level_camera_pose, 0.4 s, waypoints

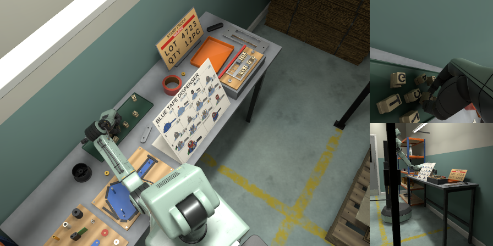R -364 1410 787, 32 94 11, -20 -4 98, 7, tips 20 38 148, 21 74 150, 8 54 76, -13 51 67. Base. Camera 2296, -2 87 50, 100 2 0
R409853447532594511480496598007t500500500i500500500m500500500r500500500 B500500500

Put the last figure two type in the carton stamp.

R409854447532594512480495598000t500503499i500497499r500499501
